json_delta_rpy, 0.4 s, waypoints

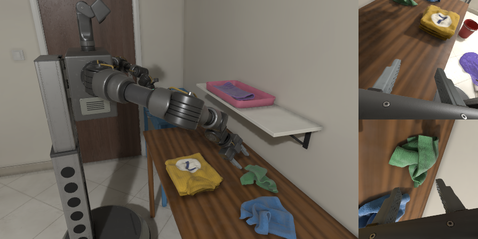R 623 -446 140, 65 -11 -75, 73 37 57, 60. L 425 152 232, 21 -79 -57, -97 -26 -1, 60. Base. Camera 27 -1169 699, 35 86 -38, 93 -37 1

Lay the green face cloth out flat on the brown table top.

{"right": {"position": {"x": 41.1, "y": -14.4, "z": -16.9}, "rotation": {"roll": 0.2, "pitch": -0.3, "yaw": 0.3}}, "left": {"position": {"x": 0.0, "y": 0.0, "z": -0.2}}}
